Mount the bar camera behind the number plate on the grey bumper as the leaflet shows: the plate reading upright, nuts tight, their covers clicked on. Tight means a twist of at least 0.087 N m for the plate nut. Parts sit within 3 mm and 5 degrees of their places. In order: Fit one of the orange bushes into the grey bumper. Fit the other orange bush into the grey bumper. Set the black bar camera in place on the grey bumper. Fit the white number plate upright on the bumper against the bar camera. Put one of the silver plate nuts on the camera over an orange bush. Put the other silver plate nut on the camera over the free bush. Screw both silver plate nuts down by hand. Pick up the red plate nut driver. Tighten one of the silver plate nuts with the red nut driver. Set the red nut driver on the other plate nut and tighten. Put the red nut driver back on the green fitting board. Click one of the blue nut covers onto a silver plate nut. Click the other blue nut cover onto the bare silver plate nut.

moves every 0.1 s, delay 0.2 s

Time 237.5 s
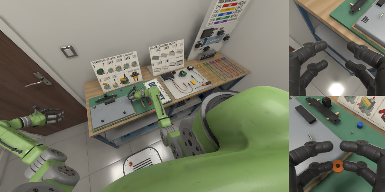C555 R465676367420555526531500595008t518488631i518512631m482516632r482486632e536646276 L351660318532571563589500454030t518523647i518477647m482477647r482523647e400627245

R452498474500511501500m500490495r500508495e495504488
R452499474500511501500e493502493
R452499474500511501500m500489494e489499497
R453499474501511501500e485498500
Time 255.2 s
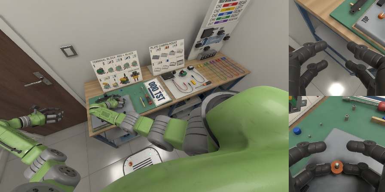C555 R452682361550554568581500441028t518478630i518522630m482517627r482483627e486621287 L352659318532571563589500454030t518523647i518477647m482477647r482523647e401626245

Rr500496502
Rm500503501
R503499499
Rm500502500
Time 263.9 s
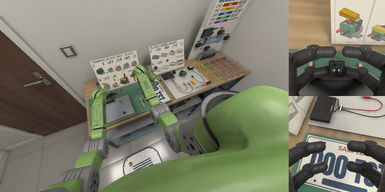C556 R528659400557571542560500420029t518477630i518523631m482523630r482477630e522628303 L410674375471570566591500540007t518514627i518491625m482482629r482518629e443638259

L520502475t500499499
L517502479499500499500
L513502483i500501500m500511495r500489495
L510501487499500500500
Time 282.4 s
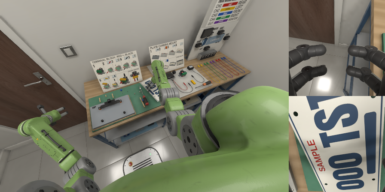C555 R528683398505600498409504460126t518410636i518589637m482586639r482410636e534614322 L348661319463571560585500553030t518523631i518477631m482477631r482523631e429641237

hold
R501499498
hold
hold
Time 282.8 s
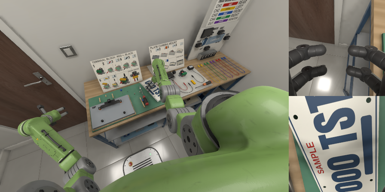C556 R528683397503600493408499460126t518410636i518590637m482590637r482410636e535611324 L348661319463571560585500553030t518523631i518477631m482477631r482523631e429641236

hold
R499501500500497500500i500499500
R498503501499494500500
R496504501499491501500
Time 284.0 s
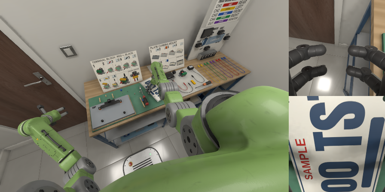C556 R527692398503600492417498444126t518411636i518589637m482590637r482410636e533610328 L348661319463571560585500553030t518523631i518477631m482477631r482523631e429641236

Rt500501501i500498501m500497502r500503502
Rt500506505i500493505m500491506r500509506
Rt500510507i500490507m500488508r500512508
Rt500511507i500490507m500488507r500512508
Rt500505503i500489506m500501499r500514507
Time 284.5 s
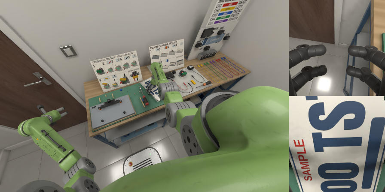C556 R526692398503600492417498444126t518413638i518587638m482587638r482412638e533610328 L348661319463571560585500553030t518523631i518477631m482477631r482523631e429641236

Rt500499500i500498501m500498501r500504502
Rt500509503i500483506m500481507r500518506
Rt500521507i500466510m500462511r500535510
R501501498t500531508i500452509m500450510r500549510
hold
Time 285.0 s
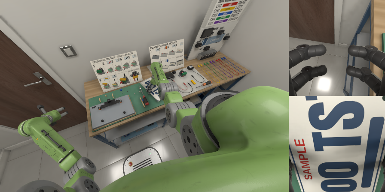C555 R526691398504600493417499444126t518416641i518582642m482583641r482416641e533610328 L348661319463571560585500553030t518523631i518477631m482477631r482523631e429641237

hold
hold
R501501498
R501499498
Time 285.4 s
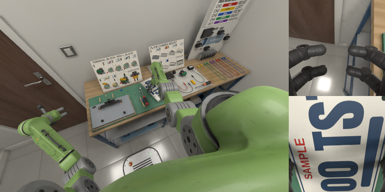C555 R526691398503600492417498444126t518418642i518581642m482581642r482418642e533610329 L348661319463571560585500553030t518523631i518477631m482477631r482523631e429641237

R501497498
R501494498
R500492498
R500490498
R500490498
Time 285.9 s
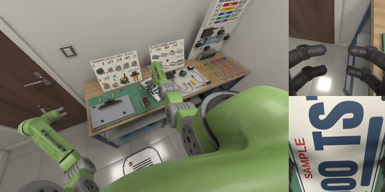C556 R527690398503600492417498444126t518418642i518580643m482581643r482418642e533610327 L348661319463571560585500553030t518523631i518477631m482477631r482523631e429641236

R500491498
R500493499
Rt500530508i500455508
hold
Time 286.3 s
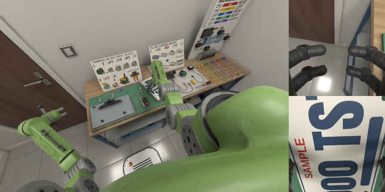C556 R526687398503600492417498444126t518418642i518580643m482581643r482418642e533610327 L348661319463571560585500553030t518523631i518477631m482477631r482523631e429641236

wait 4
R501498498
hold
hold
hold
R499495497
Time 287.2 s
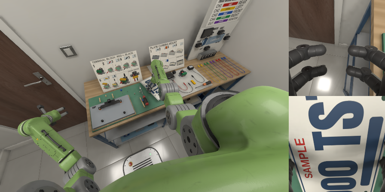C556 R527686398503600492417498444126t518418642i518580643m482581643r482418642e533610327 L348661319463571560585500553030t518523631i518477631m482477631r482523631e429641236

R498491496
R496486495
R494483494500499501500t500531508r500546509e498501495
R490480491500497501500e496504494
R487479488500494501500e495504490
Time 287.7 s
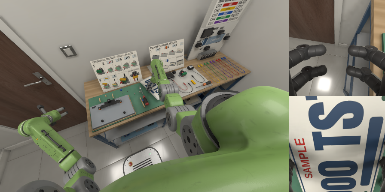C556 R526684397503600492417498444126t518418642i518580643m482581643r482418642e533610325 L348661319463571560585500553030t518523631i518477631m482477631r482523631e429641236

R481480484501490501500e492504486 Le500498501
R476483480501487502500
R471486476501485502500
R469489474501484501500
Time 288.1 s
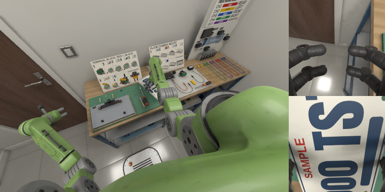C556 R520677393502600493422498437126t518418642i518580643m482581643r482418642e531613320 L348662319463571560585500553030t518523631i518477631m482477631r482523631e430641236

R469494473501483501500
R469498473501483501500
R469499473501483501500
R469500473501483501500
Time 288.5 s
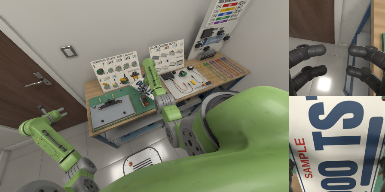C556 R508672383502600496438498422126t518418642i518580643m482581643r482418642e527617311 L348662319463571560585500553030t518523631i518477631m482477631r482523631e430642236

R469499473501483501500
R469499473501484501500
R469499474501484501500
R469500474501484501500
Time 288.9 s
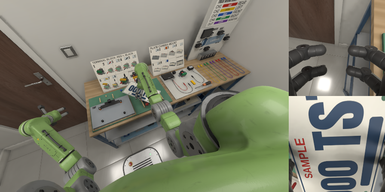C556 R495673372502600499459500409126t518418642i518580643m482581643r482418642e523621302 L348662319463571560585500553030t518523631i518477631m482477631r482523631e430642236

R469499474502483501500
R470499474502484502500
R470499474501484502500
R472499476501485501500
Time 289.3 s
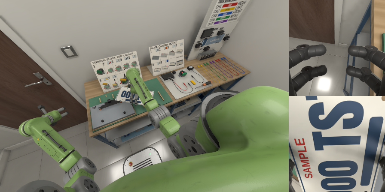C555 R482673362501600502481502402126t518418642i518580643m482581643r482418642e520623295 L348662319463571560585500553030t518523631i518477631m482477631r482523631e430642237

R473499477501485501500
R474500478501486501500t500532509i500456509m500453509
R475499479501487501500
R477498480501488501500
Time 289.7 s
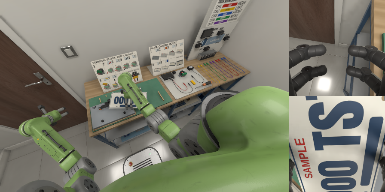C555 R469673352499600504503504400126t518418642i518580643m482581643r482418642e517625290 L348662319463571560585500553030t518523631i518477631m482477631r482523631e430642237

R478499481501489501500
R479499482501489501500
R481499484501490501500
R483500485501491501500
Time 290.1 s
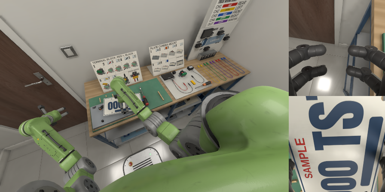C555 R459673344497600506521506402126t518418642i518580643m482581643r482418642e514626287 L348662319463571560585500553030t518523631i518477631m482477631r482523631e430642237

R484502488501492501500
R484505490501493501500
R487508494500495501500
R490510497500497501500
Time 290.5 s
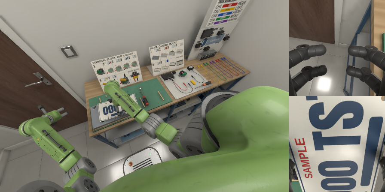C555 R451673338496600507534508406126t518418642i518580643m482581643r482418642e511626285 L348662319463571560585499553030t518523631i518477631m482477631r482523631e430642237

R493511499
R495511500
R496510501
R497508501
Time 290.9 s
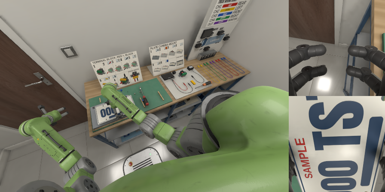C555 R446678337495600507539508408126t518418642i518580643m482581643r482418642e509627285 L348662319463571560585499553030t518523631i518477631m482477631r482523631e430642237

R498506501
R498504500t500533508r500545509
R499502500
hold
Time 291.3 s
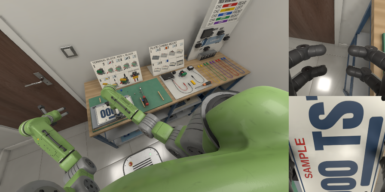C555 R444682338495600506539508408126t518418642i518580643m482581643r482418642e508628286 L348662319463571560585499553030t518523631i518477631m482477631r482523631e430642237

hold
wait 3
R503500500
hold
hold
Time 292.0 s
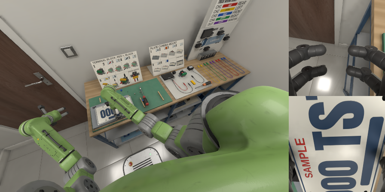C555 R444683338495600507538508408126t519419642i518581642m482581643r482419642e507628286 L348662319463571560585499553030t518523631i518477631m482477631r482523631e430642237

hold
Rt500516506i500478507m500477508r500522508
R501500500t500501500i500500501m500500501r500500501
Rt500499499i500501499m500501499r500499499
Rt500498499i500501499m500501499r500499499
Rt500498499i500500499m500500499r500498498
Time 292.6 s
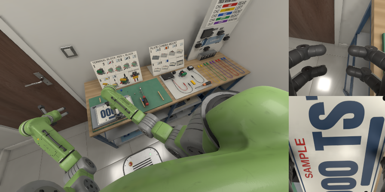C555 R444683338495600507538508408126t519418642i518583642m482583642r482417642e508628286 L348662319463571560585499553030t518523631i518477631m482477631r482523631e430642237

Rt500498498i500501498m500501498r500498498
R501499499500499500500t500493495i500507495m500507495r500493495
Rt500495496m500507495r500494496
Rt500497498i500505497m500504497r500497498
Ri500501500m500501500
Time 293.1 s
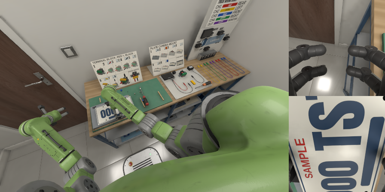C555 R444683338495600507539508408126t519413639i518585639m482585639r482414639e508628286 L348662319463571560585499553030t518523631i518477631m482477631r482523631e430642237

Ri500499501m500499501
R502499500
hold
hold
hold
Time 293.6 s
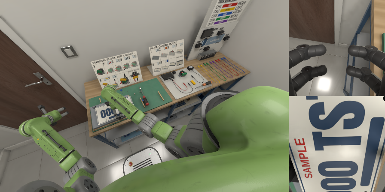C555 R444683338495600507539508408126t519410637i518589637m482589637r482411637e508628286 L348662319463571560585499553030t518523631i518477631m482477631r482523631e430642237

R506500501
R511500504501500499500e504506501
R514500505
R514500505500500499500
R514499505500501499500
